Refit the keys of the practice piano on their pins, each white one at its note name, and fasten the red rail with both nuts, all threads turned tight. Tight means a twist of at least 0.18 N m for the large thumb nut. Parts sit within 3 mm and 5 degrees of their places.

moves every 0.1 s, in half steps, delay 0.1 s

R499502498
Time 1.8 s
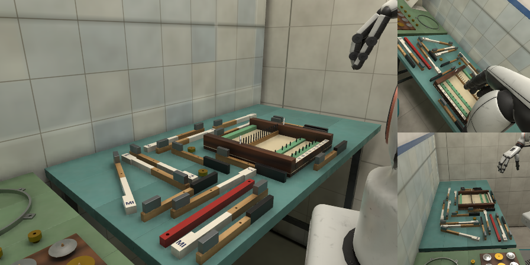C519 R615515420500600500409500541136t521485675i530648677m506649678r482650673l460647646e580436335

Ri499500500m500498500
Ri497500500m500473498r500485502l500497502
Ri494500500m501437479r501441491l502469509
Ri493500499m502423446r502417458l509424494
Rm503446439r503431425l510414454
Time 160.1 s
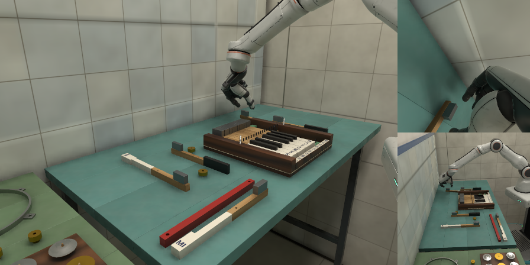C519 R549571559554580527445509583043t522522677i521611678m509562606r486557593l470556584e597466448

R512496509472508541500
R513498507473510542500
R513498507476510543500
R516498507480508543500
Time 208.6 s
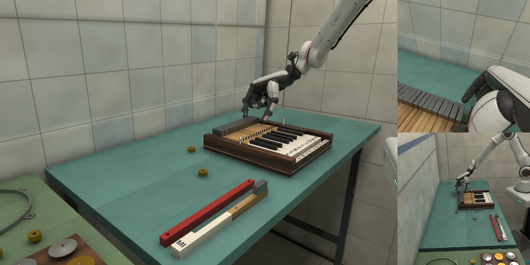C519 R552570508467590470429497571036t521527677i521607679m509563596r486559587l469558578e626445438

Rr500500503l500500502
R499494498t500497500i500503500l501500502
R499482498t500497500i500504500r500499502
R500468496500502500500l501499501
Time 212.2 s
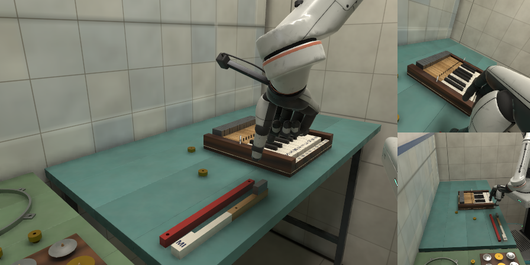C519 R538561406483595526558488580044t521522677i522612678m509561605r486557594l470555584e608440384

R488548445490516515500
R493544467490510508500
R498528488
R501514497
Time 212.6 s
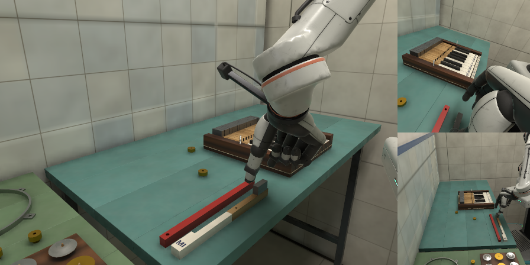C519 R534570393475593526570499572044t521522677i522612678m509561605r486557594l470555584e601444378

hold
hold
hold
hold
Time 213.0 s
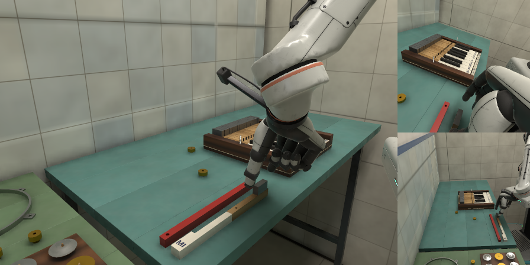C519 R534571393475594524569500572044t521522677i522612678m509561605r486557594l470555584e601444378

hold
R501502502
hold
R501502502
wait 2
R499508503t500504500i500497500
R500516504t500506500i500495500
R499526503
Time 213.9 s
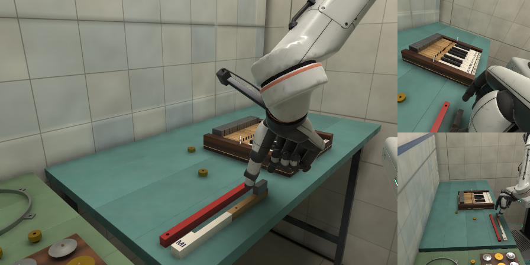C519 R534572393476594524569500572043t521522677i522611678m509561605r486557594l470555584e600444378

R501528502499500503500t500505500i500495500
R501522502t500505500i500495500
R503514501t500505500i500495500
Rt500505500i500495500
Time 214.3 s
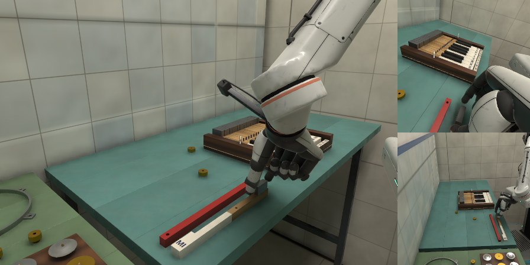C519 R534577394474594524569501572031t521530677i522604678m509561605r486557594l470555584e598446377

Rt500505500i500495500
Rt500505500i500495500
Rt500505500i499495500
Rt500505500i499495500
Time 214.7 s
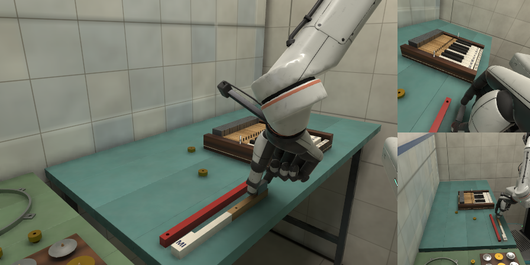C519 R534577393474594523569501572023t521536677i522598678m509561605r486557594l470555584e598446377

Rt500505500i500495500
Rt500502499i500498499
Rt501505498i501494498m500500498r500500498l500500498
Rt501506498m500499495r500500496l501500496
Rt500506499r500500496
R501500502m500500495r500500496l501501496
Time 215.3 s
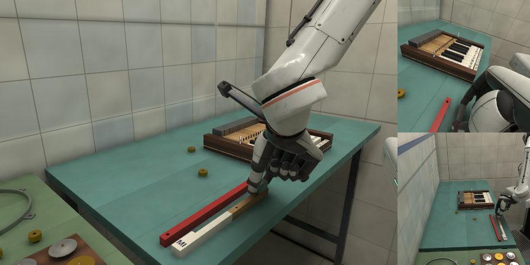C519 R534578393474594523569501572019t522538676i522595678m509561603r486557592l470555582e598446377

R501490502m500500495r500500496l500501496
R501476502r500501496
R501452511501496497500m500501496r500501496l500501497
R504428523502492495500
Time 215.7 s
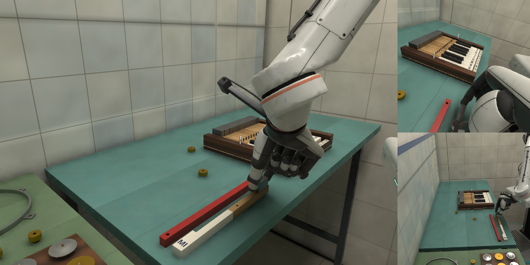C519 R534575394475594523569501572019t521538677i522595678m509561596r486557586l470557577e599445378

R508418548502486492500t501506499m500501498r499502498l500501498
R510420572503480489500
R513444589502474487500
R515466597501472486500m500501499r500501499
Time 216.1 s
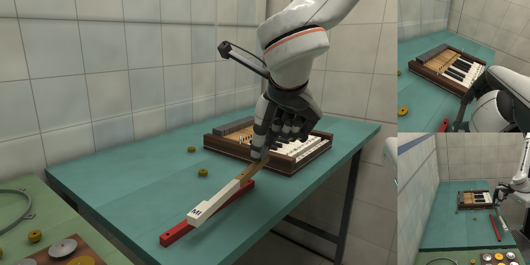C519 R535560401477595522563497578019t521538677i522595677m509562594r486559583l469558575e611438385

R513486598498472485500
R513496598497472486500
R512502596493470488500
R511502594490472490500
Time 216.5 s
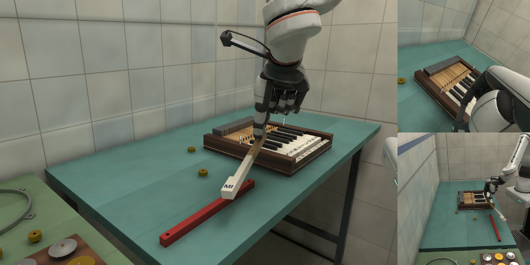C519 R538553421484598515544494590020t521538677i522595677m509563593r486560583l469558575e622434392

R511500594488472491500
R511500594484472493500
R511500590483472498500
R512502592482472501500
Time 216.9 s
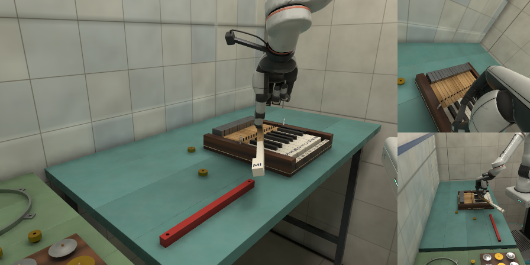C519 R541554444491600499520502598020t521538677i522595677m509563593r486560583l469558575e630433397

R513502589482474505500
R512500585482474510500
R513500582486474512500t502507499
R512500580489476513500
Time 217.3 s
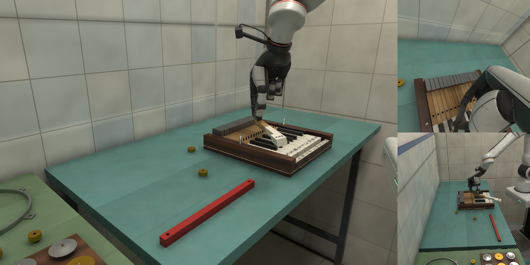C519 R544554462490598482498518598020t521538677i522595677m509563593r486560583l469558575e633432399

R511502574492476514500
R510500568495478516500
R512500562497480515500
R512502559499480514500
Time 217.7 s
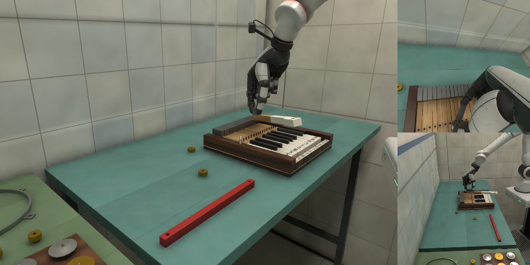C519 R546554477486595472478525594020t522538677i522596678m509563593r486560583l469558575e632433404

R512502559500478516500
R511502558502478515500
R512502559503478514500
R513502561505476513500
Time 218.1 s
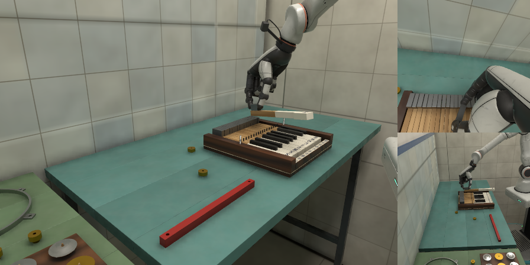C519 R548553488482593468462523589020t522538677i522596678m509563593r486560583l469558575e630434412

R516502562508474514500
R516506562510472515500
R515512560511472512500
R516522553512476509500
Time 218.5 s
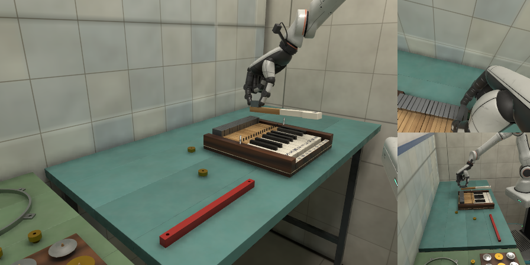C519 R551553501480593468443515581020t522538677i522596678m509563593r486560583l469558575e628437422

R512536539508482507500
R508540523505490504500t500506498
R503530510504496503500
R501516502
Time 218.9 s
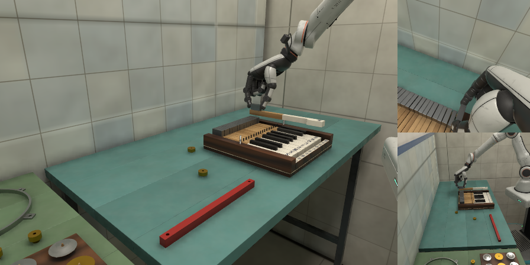C519 R553560512480594471428506570020t522538677i522596678m509563593r486560583l469558575e627442432

hold
hold
hold
hold
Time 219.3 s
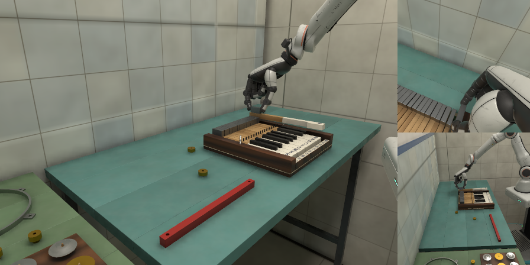C519 R554562512479594473428505570020t522538676i522596678m509563593r486560583l469558575e626442433

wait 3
R499504494498500501500
R498506488
R499508489
R500506496
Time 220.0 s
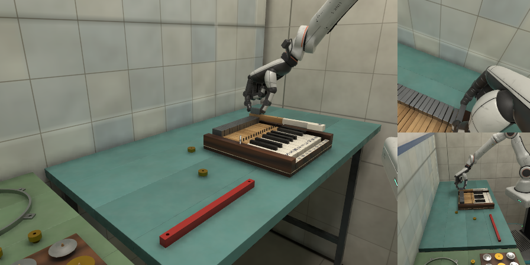C519 R553563510479594472428505570020t521538676i522596678m509563593r486560583l469558575e626442433

R500510500
R500512500
R500514500
R502512499498500501500
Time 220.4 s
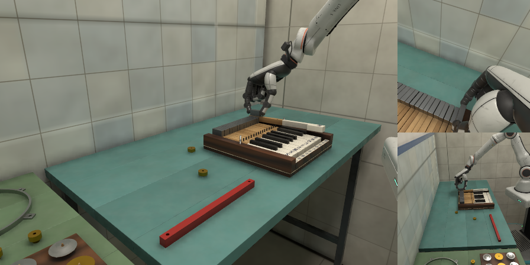C519 R553564510479594472428505570020t522539676i522596678m509563593r486560583l469558575e626442433

R502508499
R500504500500500500500
hold
hold
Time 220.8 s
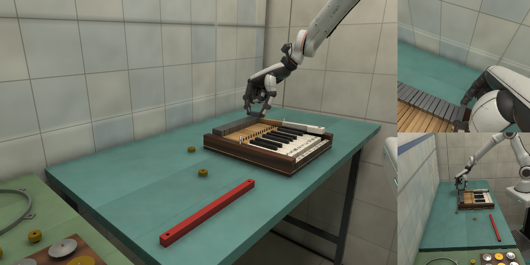C519 R553566510479593471428505570020t521539676i522596678m509563593r486560583l469558575e626443435

R502506499501500502500
R502514499
R502518499501500502500
R501518497
